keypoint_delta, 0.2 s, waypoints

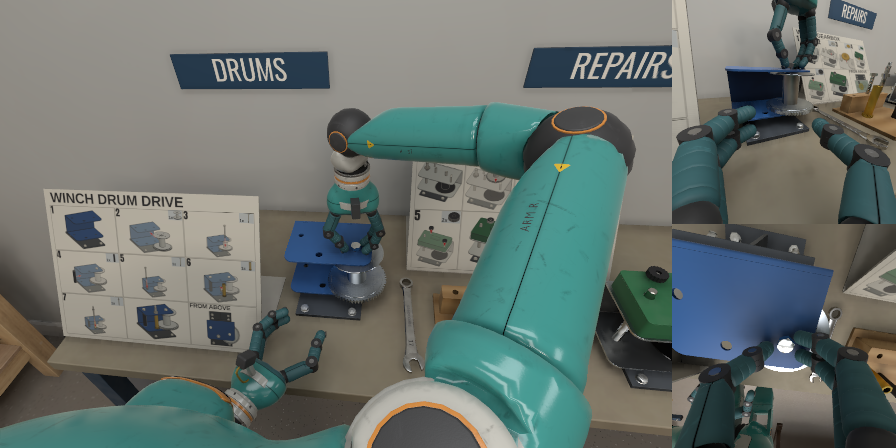R 8 505 516, 0 100 -1, 100 0 8, 22, tips 0 -20 146, 12 19 147, -12 20 147. L -96 572 379, 53 0 85, 85 1 -53, 62, tips 0 40 146, 12 -39 147, -12 -39 147. Base. Camera 648, -4 66 75, 100 6 0

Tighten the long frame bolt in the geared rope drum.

R500500499504500479500500521t500500500i500500500m500500500 L500500500504500497496500502t500500500i500500500m500500500 B500500500
